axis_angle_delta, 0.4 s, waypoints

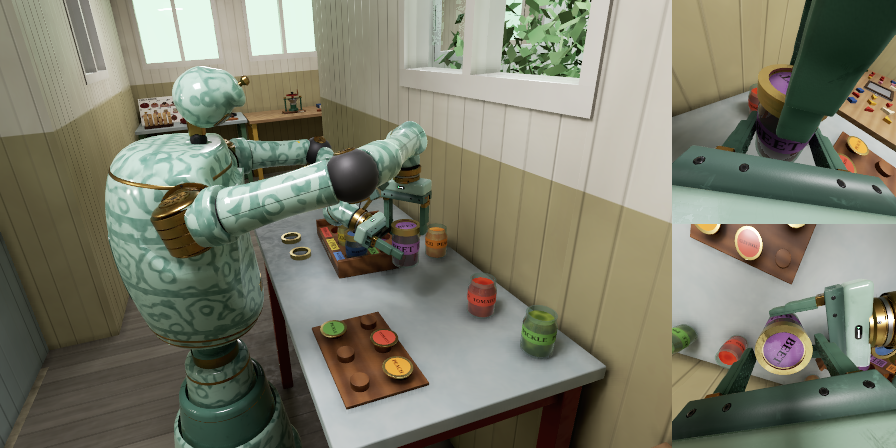R 525 -58 233, 0 1 -100, -72 70 1, 82. L 524 -57 171, 69 -63 -34, -68 -74 -1, 66. Base. Camera 249 -993 662, 10 91 -40, 99 -14 -6

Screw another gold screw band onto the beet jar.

right position: 0.0 -0.1 0.0; rotation: 0.00 0.00 1.00 22.0
left position: 0.0 0.0 0.1; rotation: -0.59 -0.81 0.04 0.1; gripper: 5.5
base: 0.0 0.0 0.0
